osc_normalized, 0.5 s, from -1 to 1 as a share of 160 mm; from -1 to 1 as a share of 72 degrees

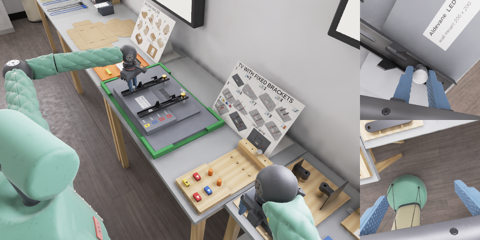R 519 -293 290, 0 0 -100, 0 -100 0, 110. L 604 709 91, 0 0 -100, -93 -37 0, 23. Camera 161 -462 1019, 39 61 -69, 84 -54 0

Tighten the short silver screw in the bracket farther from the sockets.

[0.000, 0.000, 0.000, 0.000, 0.000, 0.000, -1.00, 0.000, -0.003, 0.005, 0.000, 0.004, -0.818, 0.74]
